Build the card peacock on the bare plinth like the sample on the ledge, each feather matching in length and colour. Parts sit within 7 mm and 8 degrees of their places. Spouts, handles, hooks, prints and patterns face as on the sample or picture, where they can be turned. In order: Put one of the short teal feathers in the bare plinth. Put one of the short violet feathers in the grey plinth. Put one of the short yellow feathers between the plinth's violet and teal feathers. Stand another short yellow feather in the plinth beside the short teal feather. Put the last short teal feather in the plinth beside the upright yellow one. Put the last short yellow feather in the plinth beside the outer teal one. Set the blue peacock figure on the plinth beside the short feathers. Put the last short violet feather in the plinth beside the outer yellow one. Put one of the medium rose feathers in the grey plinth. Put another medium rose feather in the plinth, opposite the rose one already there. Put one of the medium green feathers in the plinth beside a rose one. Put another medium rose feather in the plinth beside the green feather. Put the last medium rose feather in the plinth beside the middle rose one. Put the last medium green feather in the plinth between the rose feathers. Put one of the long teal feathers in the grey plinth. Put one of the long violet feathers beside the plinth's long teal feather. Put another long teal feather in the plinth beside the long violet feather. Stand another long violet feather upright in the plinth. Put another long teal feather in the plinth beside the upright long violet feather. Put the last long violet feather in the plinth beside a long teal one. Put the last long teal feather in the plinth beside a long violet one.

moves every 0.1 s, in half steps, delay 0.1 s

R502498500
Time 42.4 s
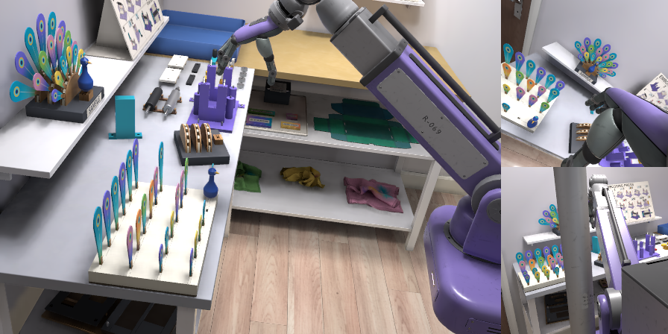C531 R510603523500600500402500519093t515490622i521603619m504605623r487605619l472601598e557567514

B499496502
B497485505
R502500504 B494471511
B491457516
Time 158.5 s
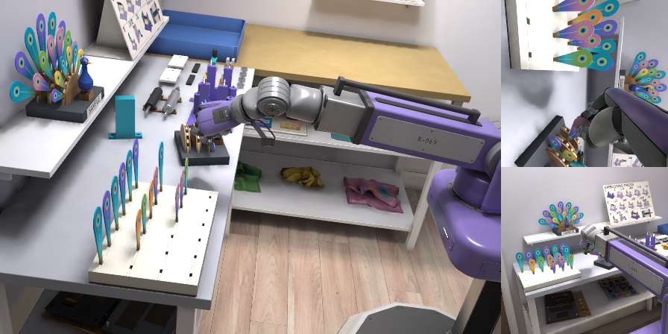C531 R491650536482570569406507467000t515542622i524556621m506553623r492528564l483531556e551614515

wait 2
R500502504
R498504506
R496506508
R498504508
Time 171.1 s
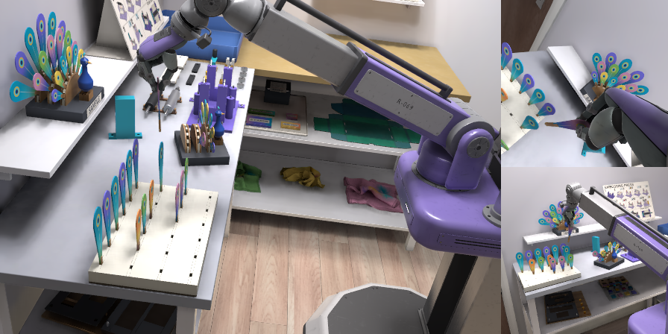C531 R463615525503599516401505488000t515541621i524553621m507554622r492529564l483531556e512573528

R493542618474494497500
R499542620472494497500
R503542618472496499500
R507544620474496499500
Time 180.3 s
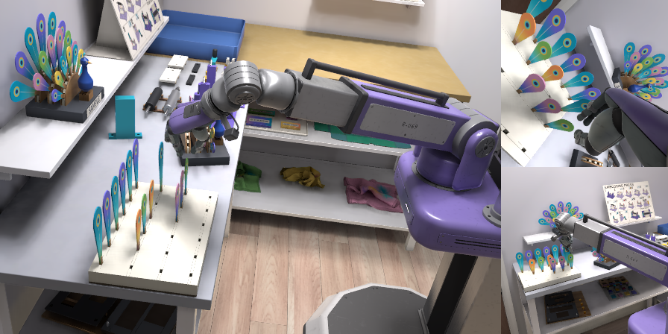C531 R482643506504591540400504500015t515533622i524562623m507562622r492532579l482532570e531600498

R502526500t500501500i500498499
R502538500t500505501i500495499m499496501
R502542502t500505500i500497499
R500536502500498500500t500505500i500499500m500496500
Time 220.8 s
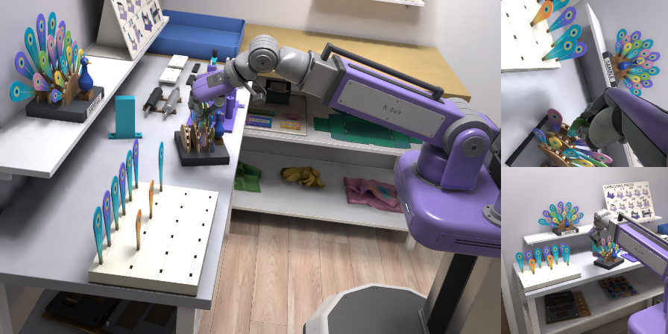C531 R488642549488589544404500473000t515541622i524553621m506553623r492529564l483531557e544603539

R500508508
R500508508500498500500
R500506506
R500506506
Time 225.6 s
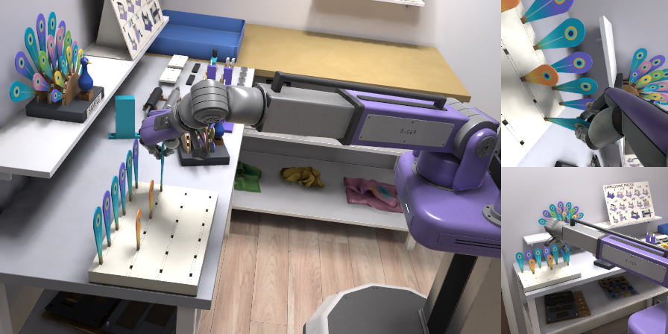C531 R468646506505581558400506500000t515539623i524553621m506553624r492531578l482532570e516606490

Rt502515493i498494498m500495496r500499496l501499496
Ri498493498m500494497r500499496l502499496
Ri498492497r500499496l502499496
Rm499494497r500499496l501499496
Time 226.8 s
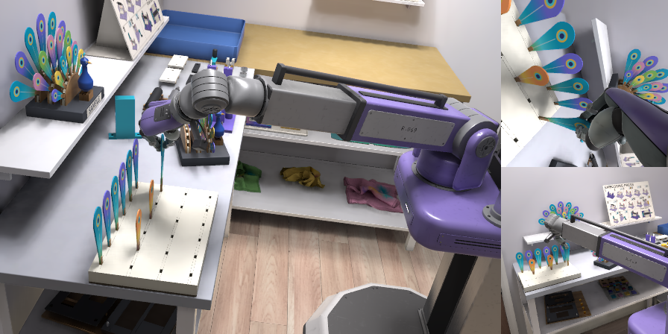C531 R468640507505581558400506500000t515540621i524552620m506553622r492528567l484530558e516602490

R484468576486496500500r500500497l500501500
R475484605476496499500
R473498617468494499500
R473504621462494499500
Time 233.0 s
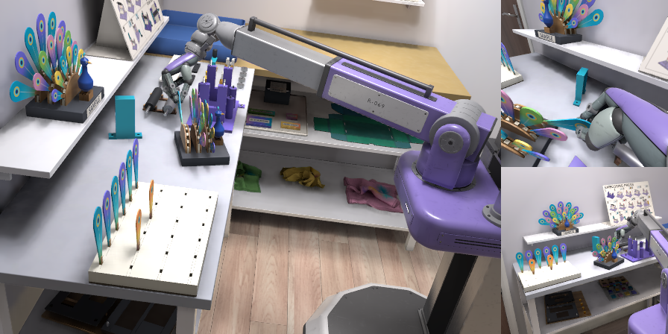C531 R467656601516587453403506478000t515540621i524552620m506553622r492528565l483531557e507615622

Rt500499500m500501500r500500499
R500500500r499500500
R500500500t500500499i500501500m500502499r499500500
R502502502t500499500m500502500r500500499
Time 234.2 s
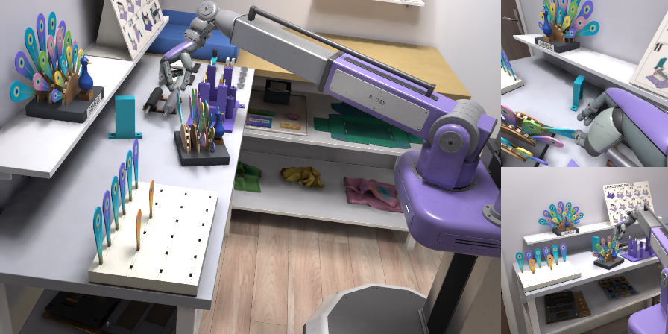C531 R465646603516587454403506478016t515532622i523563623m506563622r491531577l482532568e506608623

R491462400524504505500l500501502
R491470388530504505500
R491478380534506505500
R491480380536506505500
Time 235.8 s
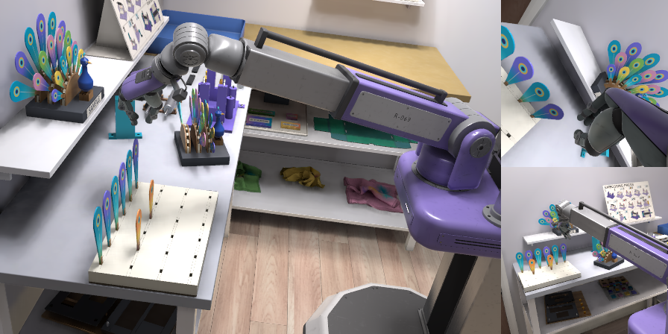C531 R455632512503592539400504498016t515532622i523563623m506563622r491532578l482532570e505590503

R499514464
R500512484
R502508498
R502502502
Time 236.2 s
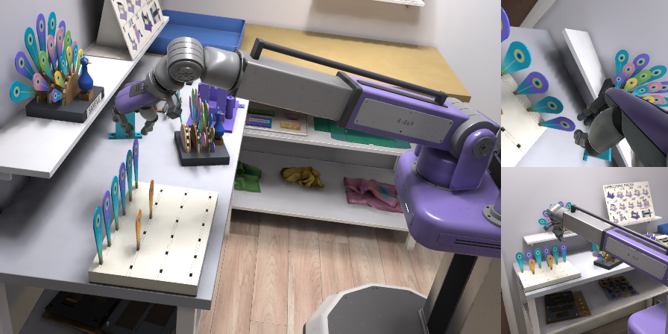C531 R455635507503591541400504499016t515532622i523563623m506563622r491532578l482532570e504592498

R502498502
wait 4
R502498504
hold
R502498504
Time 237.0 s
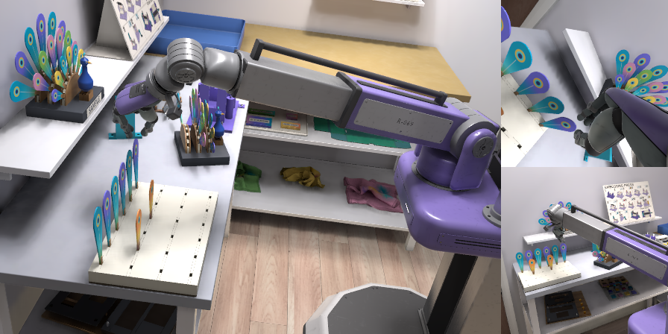C531 R455635507503591541400504499016t515532622i523563623m506563622r491532578l482532570e504593498

hold
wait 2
R502510502
R500526502t500501500i500497499
R500540502t500504501i500494499m500496501
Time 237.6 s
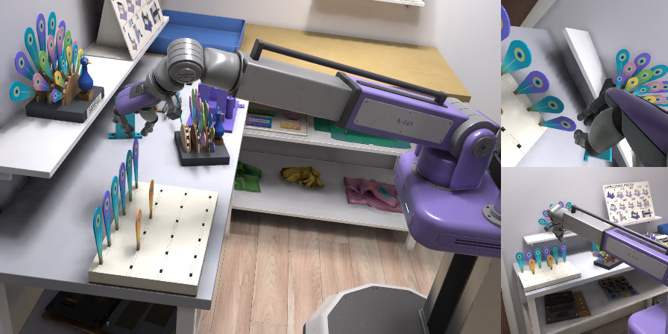C531 R454637508503591541400504498015t515532622i523563623m506563622r491532578l482532570e504595499

R500546504t500504500i500496499
R502538502t500504500i500499500m500496500
R502526502t500505500i500499500m500494500
Ri500496499m500494500
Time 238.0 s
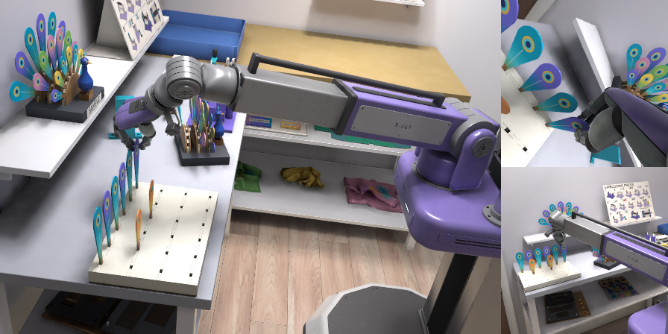C531 R454646508504591541400504499007t515536622i523558622m506558623r491532578l482532570e504602499

Rt500504500m500495500
R502498502t500505500i500496499m500496500
Rt500502499i500501500m500498499
Rt501507497i499498500m500496498r500499498l500500499
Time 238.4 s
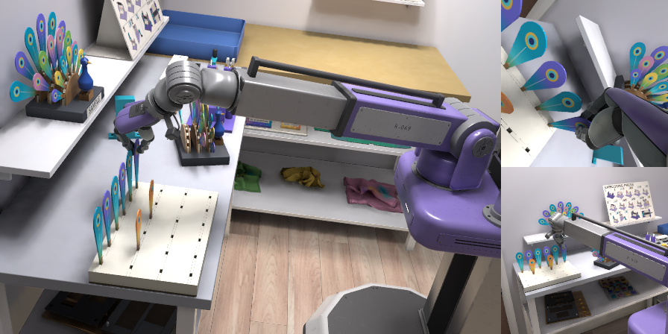C531 R454646508503591541400504499000t515540623i524555621m506553624r491532578l482532570e504602499

Rt502512494i499495498m499493496r500499496l501499496
Rt502515493i499492497m499492496
Rt501514494i499493498r500499496l502499496
Rr500499496l501500496
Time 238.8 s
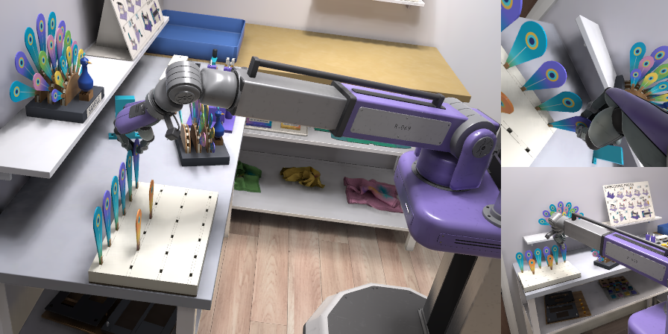C531 R454647508503591541400504499000t515541621i524555621m506552623r491531575l483532567e504602499

R502496502r500499496l501500496
R502494502r500499496l501499496
R502482502r500499496l501500496
R502468502
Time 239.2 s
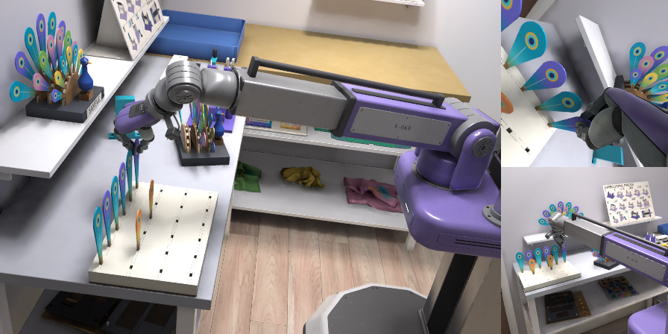C531 R454646508503591541400504499000t515541622i524554621m506552623r492530571l484531561e504601499

R502454506498500500500r500499496l500500497
R504446518
R507448546492498498500r500500496
R512460582484492498500
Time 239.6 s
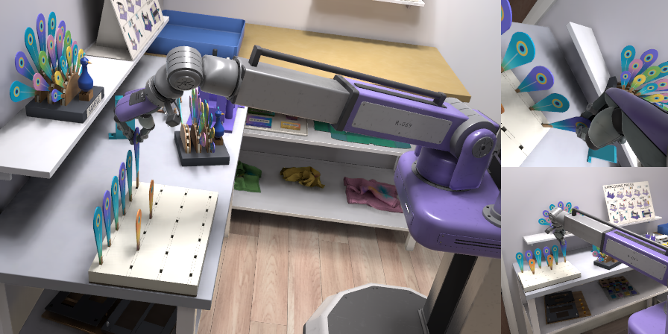C531 R454638509503591540400504498000t515541622i524554621m506552623r492529567l484531558e504595500

R515476610478488499500r500500497
R517486624472486499500
R515494624468486497500
R515496628468484497500
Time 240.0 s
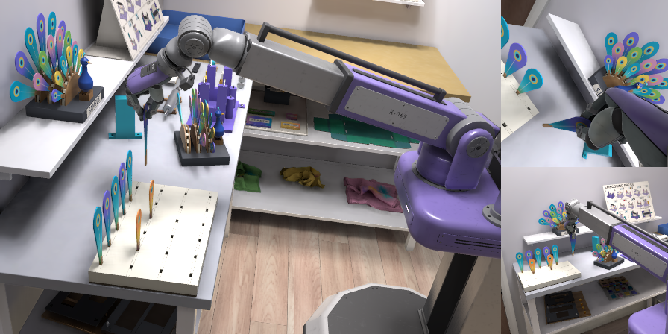C531 R457633528502596527401505491000t515541622i524554621m506552623r492529565l483531557e507589524

R515498628468484499500
R517500626468484499500
R515500624468484497500
R515500626468484497500
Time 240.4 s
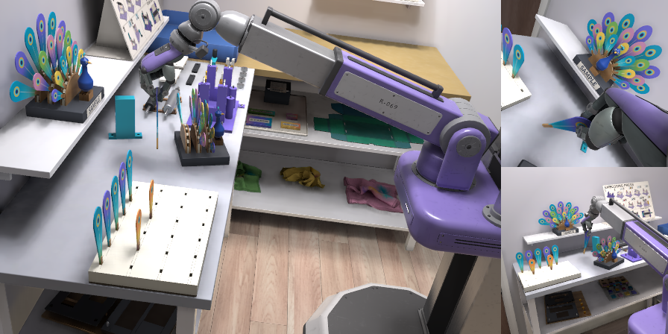C531 R459633553502600505402503478000t515541622i524554621m506552623r492528565l483531557e509589557

R515500628466484497500
R515500624468484497500
R515502622470486497500
R515504618472488497500
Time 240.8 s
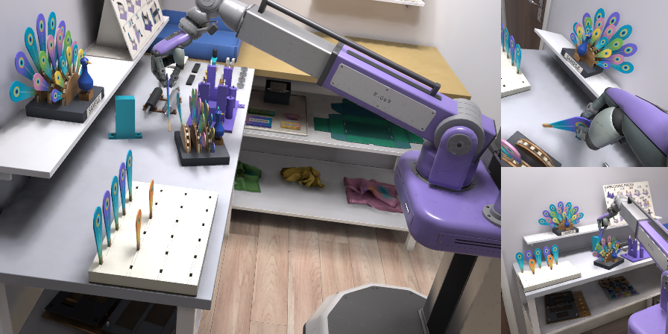C531 R463634580505598480406498466000t515541622i524554621m506552623r492528565l483531557e508593599

R515510600478490497500
R514518574
R513520540496498500500
R510518508
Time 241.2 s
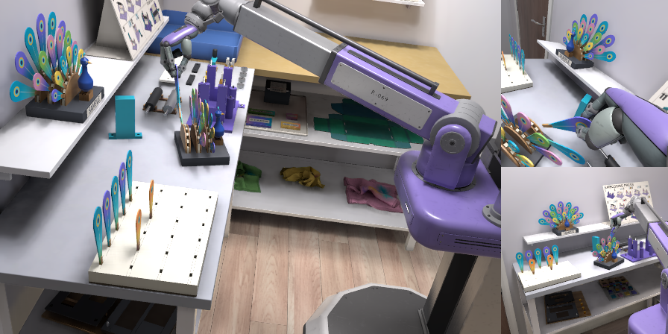C531 R465636599507594468408494461000t515541622i524554621m506552623r492528565l483531557e508598617

R506512494
hold
hold
hold
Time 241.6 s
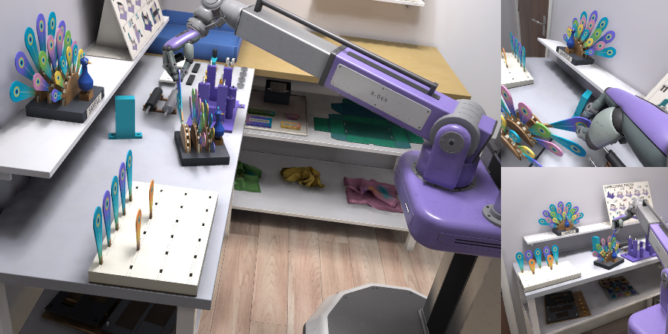C531 R466639598507594468408494461000t515541622i524554621m506552623r492528565l483531557e509599617

hold
hold
R502498498
R502498496
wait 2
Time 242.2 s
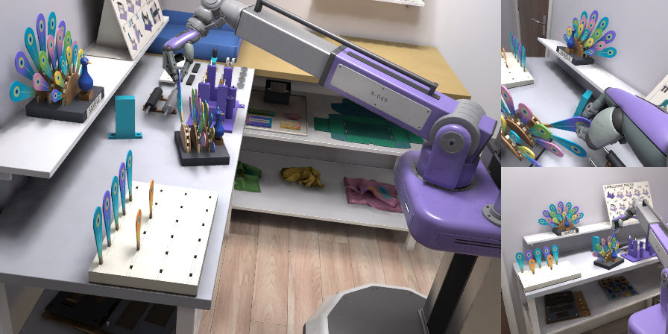C531 R466639598507594468408494461000t515541622i524554621m506552623r492528565l483531557e509599617

hold
R504498500
R506498500
R508500498
R508502496
R506506492
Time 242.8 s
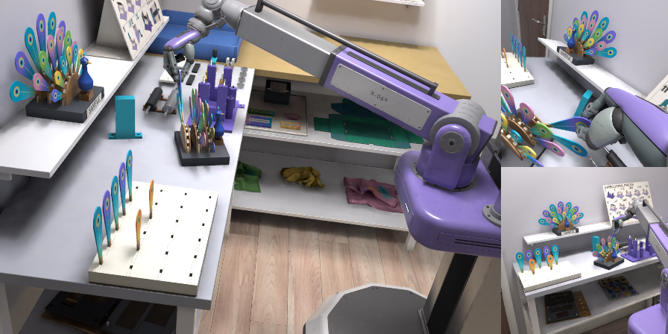C531 R467639598507594468408494461000t515541622i524554621m506552623r492528565l483531557e509599616

R504506492
R504506492
R504506494
R504506492500502500500
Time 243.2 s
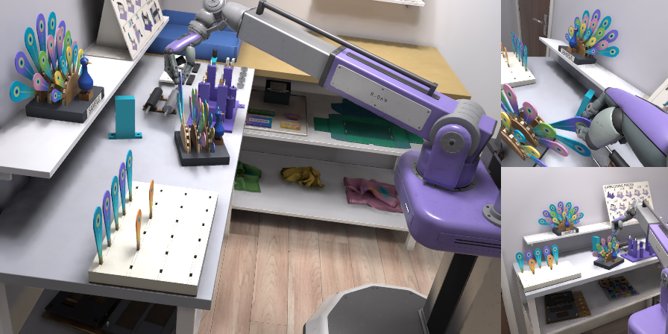C531 R468641596507594468408494461000t515541622i524554621m506552623r492528565l483531557e510601615

R504506492
R504506492500502500500
R504508492
R504508492
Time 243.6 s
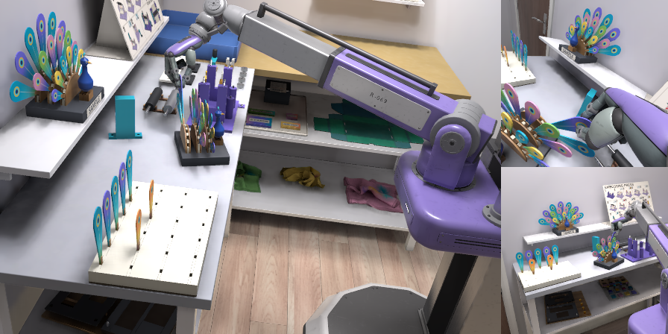C531 R468642595507594468408494462000t515541622i524554621m506552623r492528565l483531557e511602613

R504506492498502500500
R504506494
R504506494500502498500
R504504494t501513495i498494498r500500497
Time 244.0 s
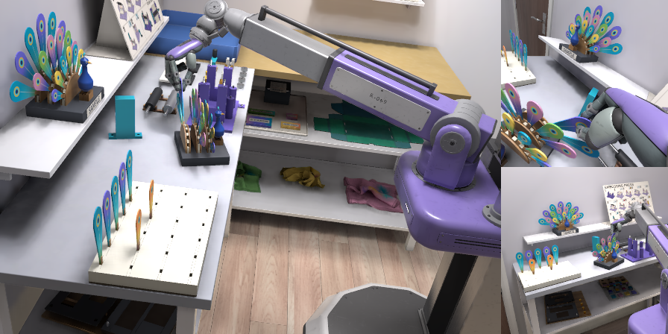C531 R469644593507594467407494463000t515541622i524554621m506552623r492528565l483531557e512604612

hold
R502498500
hold
hold
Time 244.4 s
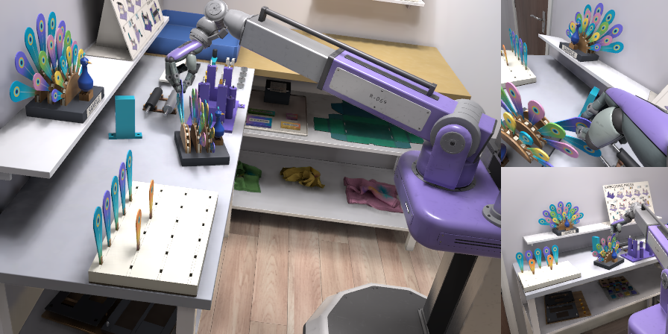C531 R469644593507594467407495464000t515541622i523554621m506552623r492528564l483531556e512604611

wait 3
Rt501510496i500496499m500495497r500500499
Rt500503499i500499500m500498499l500500501
R502500502t500499500i500501500m500501500r499500500l500500499
Rr499500500l501500500
R500500502t500499500i500501500m500501500r500500499l501500500
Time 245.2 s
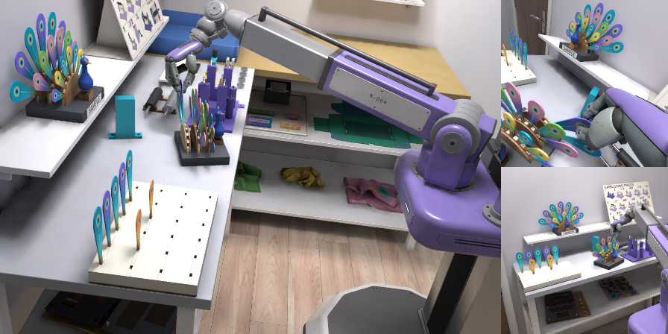C531 R469645593507594467407495463000t515539622i523554621m506553623r492528564l483531556e512604612

R500500502m500501500r501500500l500500501
Rt500497500i500503501m500503500
R502498502t500494500i500507502m500508500r500500503l500500505
R502480504r499499505l500500505
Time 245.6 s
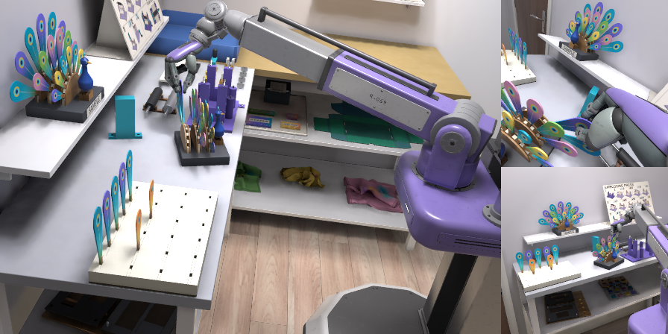C531 R469645594507594467407495463002t515538622i523556621m506555623r493528565l483531556e512605612

R500460506r499502508l500501509
R498444504i501502500m500502500r499501506l500501506
R498440492
R495448458504502502500r500501503l500501502
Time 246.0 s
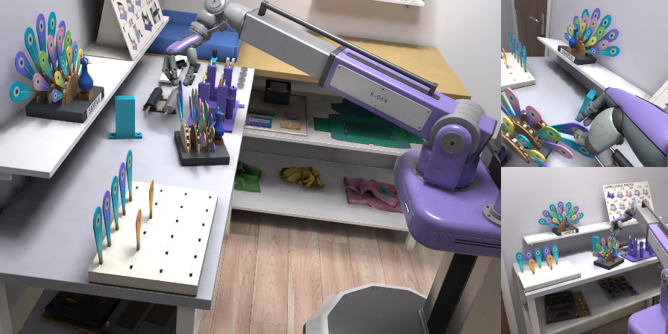C531 R468639594507594467407495463015t514533622i523562623m506562623r492529573l482531564e511599613

R490462422508506502500r500502504l500501502
R487476394512510500500r500501503l500501502
R485486384514512500500r500501502l500501505
R485494380516514502500
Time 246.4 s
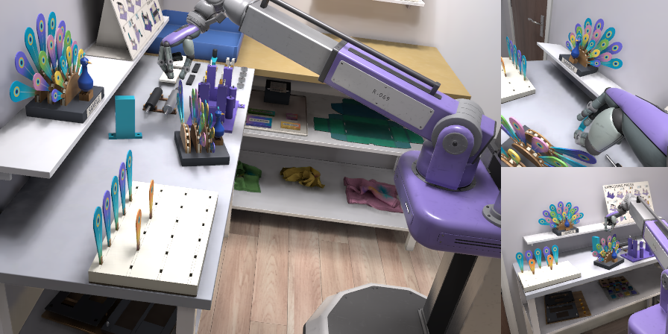C531 R466631581506596472406496467015t514532622i524562623m506562623r492531577l482532567e511591599

R487498382516514502500l500500503
R487498380516514502500
R487496380516514502500
R487498382516512500500
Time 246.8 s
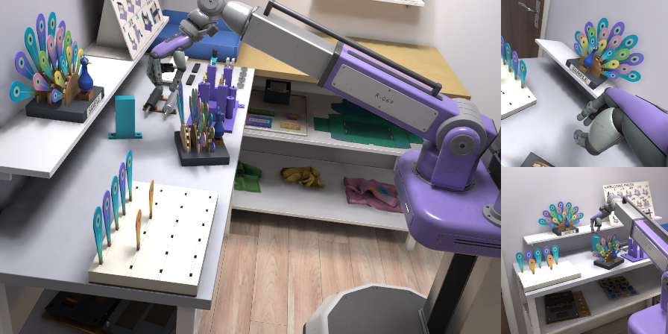C531 R463630557503598483403498476015t514532622i524562623m506562623r492531578l482532570e511589572

R487498382516512500500
R485498384516514502500
R485498384516514502500
R485498384516512502500
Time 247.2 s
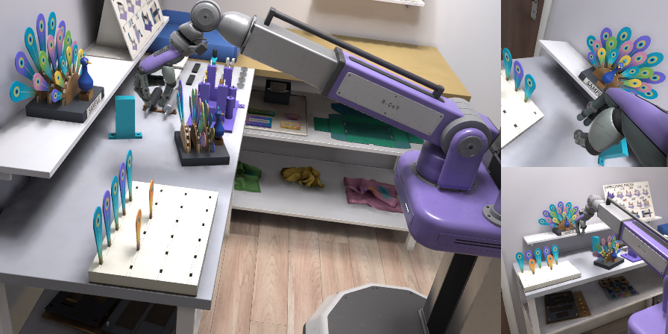C531 R459630530501600496401500486015t514532622i524562623m506562623r492531578l482532570e509588537

R487500384516512500500
R487502382516512500500
R487506390514512502500
R488512410510508502500
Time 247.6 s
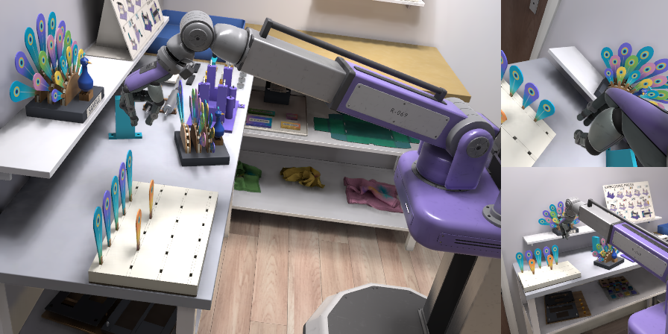C531 R456631510501600506400501494015t514532622i524562623m506562623r492531578l482532570e507587517

R494516436
R497518464
R500516484
R500508496500500500500
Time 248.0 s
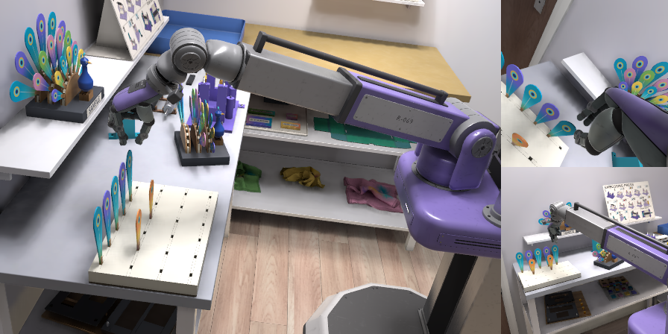C531 R454634495500599511400501498015t514532622i524562623m506562623r492531578l482532570e505590501

hold
hold
hold
hold
hold
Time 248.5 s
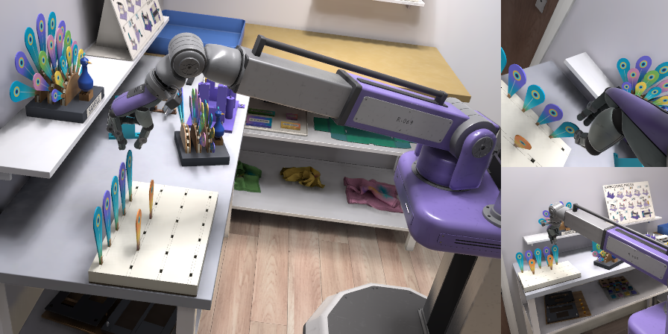C531 R454635494500599511400501498015t514532622i524562623m506562623r492531578l482532570e504591501

R504498504
hold
R502496504
hold
hold
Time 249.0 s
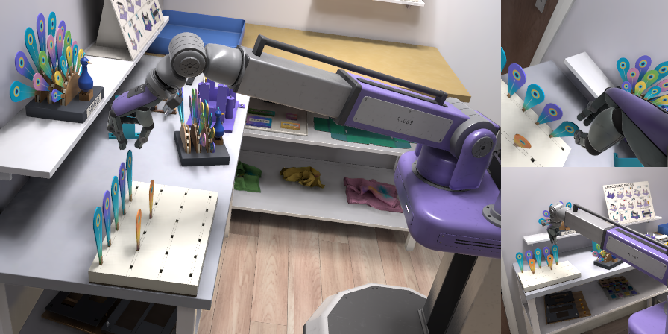C531 R454635495500599511400501498015t514532622i524562623m506562623r492531578l482532570e505591501

R502498502
R502506502
R502518502
R502530502t501504500i500496499m500496500
R502540502t501506500i500494499m500495500
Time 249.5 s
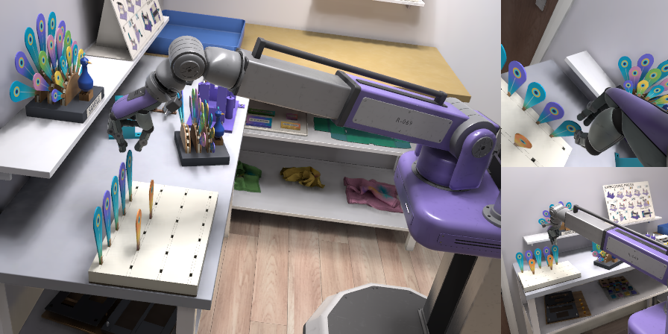C531 R454638495500599511400501498015t515532622i524562623m506562623r492531578l482532570e505593501

R502542502i500496499m500495500
R502532502t500505500i500499500m500495500
R502516502t500505500i500498500m500495500
Ri500495499m500495500
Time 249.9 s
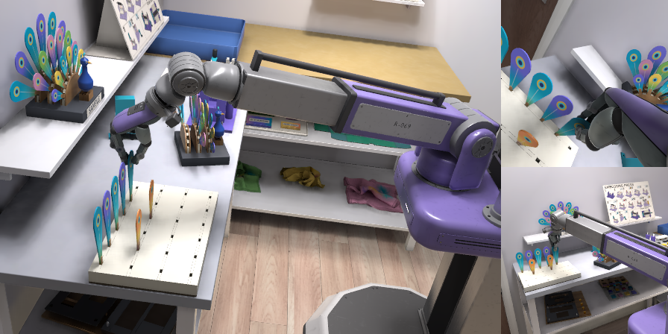C531 R454646495500599511400501498002t515540622i524558622m506555623r492531578l482532570e505600501

Rt500504500m500496500
Rt500503499i500499500m500498499
Rt501510496i499498500m500496498r500500498l501500499
Rt502515493i498496499m500494496r500499496l501499496
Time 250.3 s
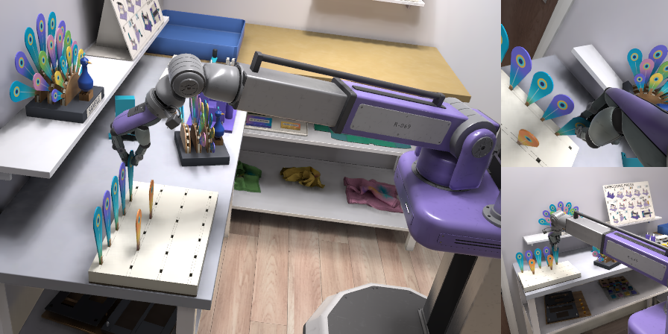C531 R454646495500599511400501498000t515541623i524556621m506553623r492531578l482532570e505600501

Rt502516493i498494498m499492496l502499496
Ri498492498m499491496r500499496l502499496
Rm499491496r500499496l501499496
Rr500499496l501499496
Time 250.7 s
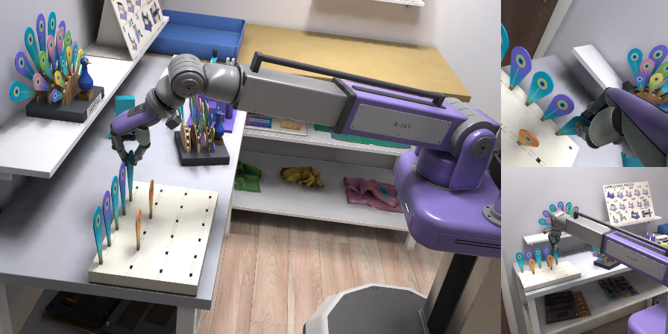C531 R454646495500599511400501498000t516542622i523555621m506553623r492530574l483531565e505600501

R502496502t501515493r500499496l501499496
R502490500i499494498r500499496l501500496
R502476500
R502462504r500499496
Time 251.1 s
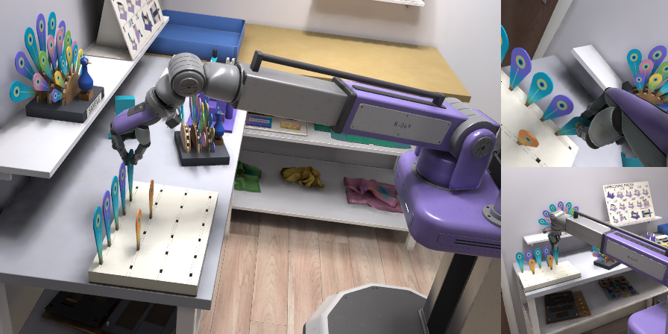C531 R454645495500599511400501498000t515541622i523555621m507553623r492529570l484530560e505600501

R504448512r500499496l500500498
R505442526498498500500
R512448560494494500500
R517458593490490500500r500500497l500501499
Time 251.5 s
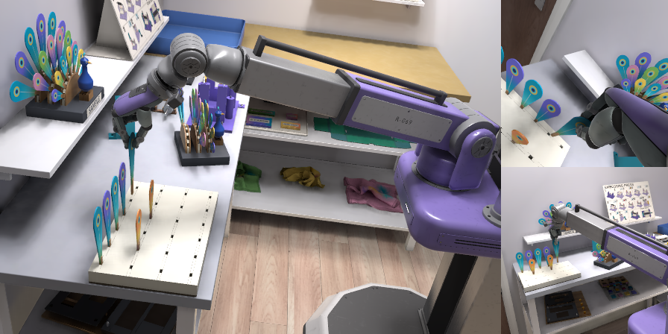C531 R454634500500600509400501496000t515541622i523555621m507553623r492528566l484530557e506590507

R523470615486486500500
R523478619484484500500
R521484621484482500500
R521486623484482500500i499495498r499501498
